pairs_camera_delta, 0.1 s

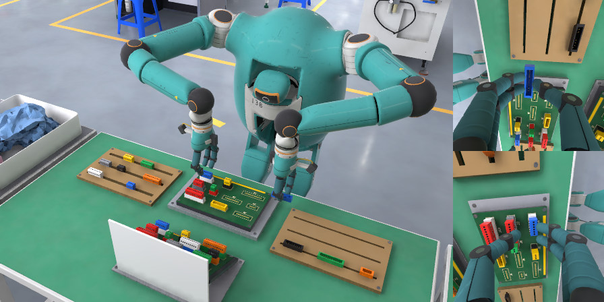R -67 49 1282, 1 78 62, 48 -55 68, 25, tips 0 -21 145, 12 21 146, -12 20 147. L 155 117 1173, 1 78 62, -45 56 -70, 10, tips 0 14 145, 12 -12 146, -12 -12 147. Base. Camera 880, 2 -81 -58

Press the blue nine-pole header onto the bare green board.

R: position x=-51 y=-9 z=+13 rotation rx=+0.0 ry=-0.4 rz=-0.3 grip=+1 thumb thumb_x=+0 thumb_y=+0 thumb_z=+0 index index_x=+0 index_y=+0 index_z=+0 middle middle_x=+0 middle_y=+0 middle_z=+0 | L: position x=-50 y=-10 z=+14 rotation rx=+0.4 ry=+0.1 rz=-0.2 grip=-10 thumb thumb_x=+0 thumb_y=-16 thumb_z=-7 index index_x=+0 index_y=+12 index_z=-5 middle middle_x=+0 middle_y=+13 middle_z=-6
